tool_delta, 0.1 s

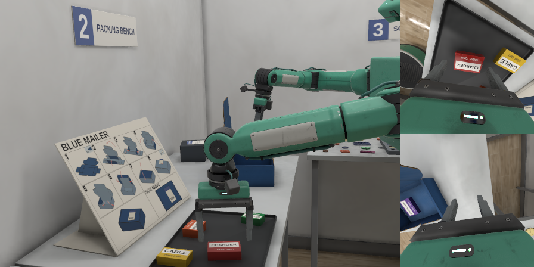R 234 296 1704, -18 98 3, 33 3 95, 50. L 39 396 851, 0 100 0, -100 0 3, 97. Base. Camera 449, -1 19 98, 100 4 0

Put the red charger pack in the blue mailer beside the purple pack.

R500500500 L499501528500500499500 B500500500
